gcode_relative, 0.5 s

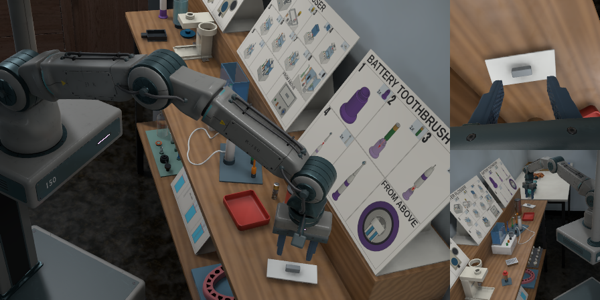R 750 34 887, -3 8 -100, -95 -31 1, 51. Base. Camera 941 -789 1811, -32 71 -63, 88 47 8

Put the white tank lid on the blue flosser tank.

G91 G1 X3.8 Y7.2 Z-19.5 A-0.3 B-0.1 C3.3 S51.3
